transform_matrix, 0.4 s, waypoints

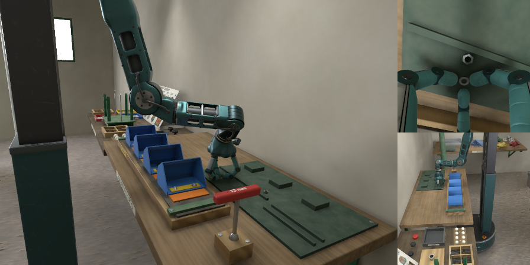R 403 -77 858, 0 0 -100, -21 -98 0, 21, tips 0 -19 136, 16 9 136, -16 9 136. Base. Camera -74 -758 1242, 47 84 -26, 88 -48 4
matrix: 0.978 -0.211 -0.001 0.403 -0.211 -0.978 0.003 -0.077 -0.001 -0.003 -1.000 0.858; gripper: 0.021; thumb: 0.000 -0.019 0.136; index: 0.016 0.009 0.136; middle: -0.016 0.009 0.136
base: 0.000 0.000 0.000

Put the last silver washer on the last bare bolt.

matrix: 0.978 -0.211 0.001 0.403 -0.211 -0.978 0.002 -0.077 0.001 -0.003 -1.000 0.855; gripper: 0.016; thumb: 0.000 -0.015 0.137; index: 0.013 0.008 0.137; middle: -0.013 0.008 0.137
